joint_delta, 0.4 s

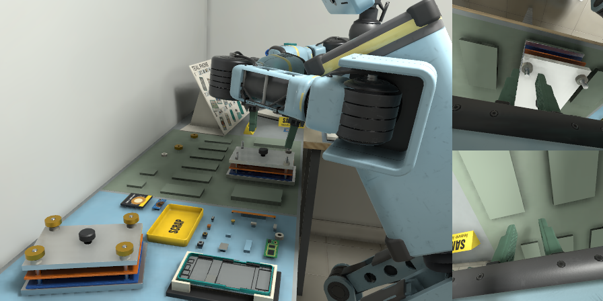R joints 131 51 -107 103 -86 80 -147, 521 -279 837, 0 0 -100, -29 96 0, 36. L joints 124 -13 -93 102 -97 93 -48, 331 -131 854, 18 6 -98, -29 96 0, 27. Torso joints 338. Base. Camera -13 914 1221, 44 -83 -35, -87 -48 3

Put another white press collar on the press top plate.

R500500500500500500500500 L511622535607535513483500 B500500500
